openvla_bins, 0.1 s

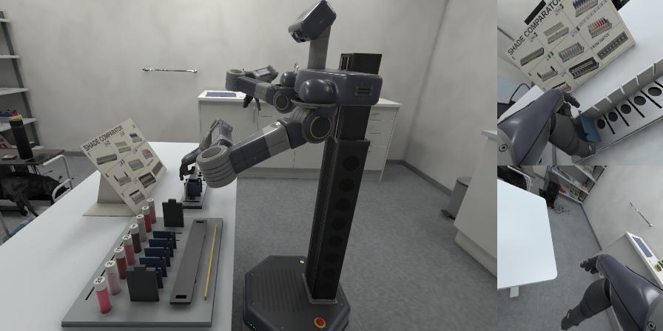R 20 -360 1612, -4 92 38, -78 -27 57, 96, tips 15 -12 123, 21 106 124, 4 106 125, -13 107 122, -28 104 102. L -224 50 1056, -3 93 37, 100 2 5, 53, tips 15 0 125, 15 -93 125, 6 -43 74, -10 -40 66, -21 -39 59. Base. Camera 550, 4 -92 -38

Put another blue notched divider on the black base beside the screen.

128 128 128 128 128 128 255 128 128 128 128 128 128 128 128 128 128 128 128 128 128 128 128 121 122 128 128 128 141 128 128 128 128 128 128 128 128 128 128 128 128 128 128 128 128 128 128
